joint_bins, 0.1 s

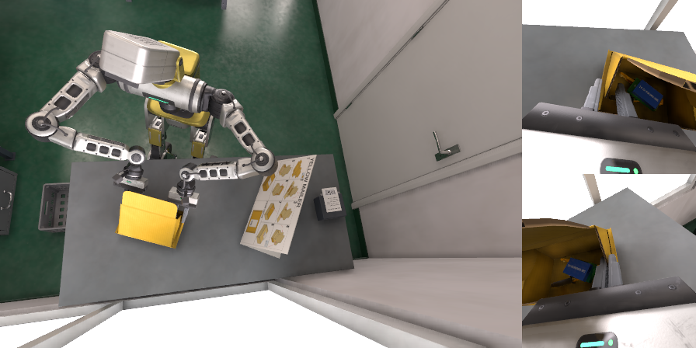R joints 93 18 -111 117 -150 86 111, 487 -25 114, 82 0 -57, -1 -100 -1, 2. L joints 108 48 -125 129 32 -66 103, 487 183 116, 76 0 -65, 2 -100 1, 26. Torso joints 425. Base. Camera 614 327 1268, -33 11 -94, -23 95 19

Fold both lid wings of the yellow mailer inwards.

128 128 128 128 128 128 128 0 130 129 129 130 131 127 127 60 128 128 128 128
